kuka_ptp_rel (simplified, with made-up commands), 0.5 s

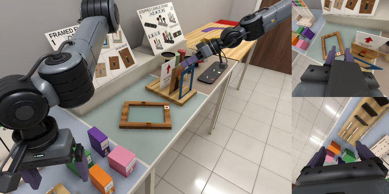R joints 35 -8 1 52 49 -84 120, 599 -227 210, 2 4 -100, 25 -97 -3, 94. L joints -4 67 -85 127 -3 -7 -25, 44 81 234, 0 -80 -60, -91 26 -34, 31. Torso joints 687. Base. Camera 796 -18 589, -80 -8 -59, -10 99 0

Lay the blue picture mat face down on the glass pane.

L: PTP_REL {A1 -20.75, A2 -0.04, A3 -4.23, A4 -1.13, A5 33.68, A6 6.87, A7 4.34}
